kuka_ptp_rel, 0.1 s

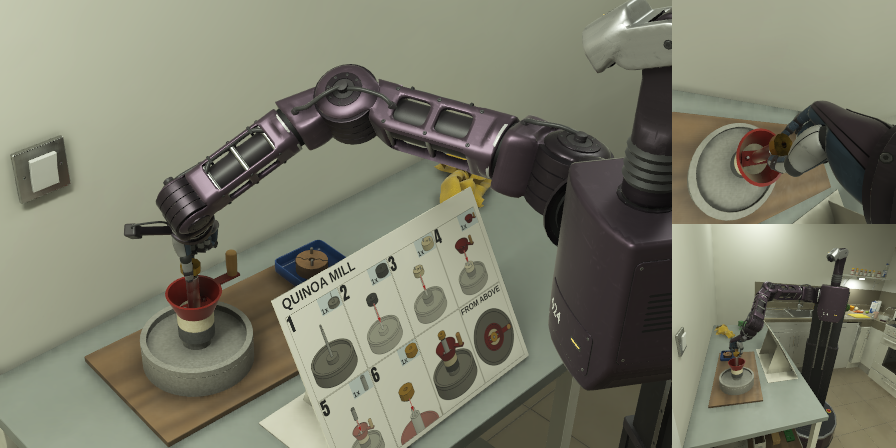R joints 99 45 -131 66 77 -79 124, 539 -436 199, 0 1 -100, -14 -99 -1, 17, tips 13 20 104, 12 61 105, 6 38 53, -8 35 48, -18 35 43. Torso joints 827. Base. Camera 577 884 1175, -16 -81 -57, -98 19 1

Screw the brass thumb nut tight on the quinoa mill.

PTP_REL {A1 0.14, A2 4.29, A3 1.39, A4 4.94, A5 -6.38, A6 4.85, A7 -7.22}
GRIP(22.7)
SET_torso({t1 1.1})
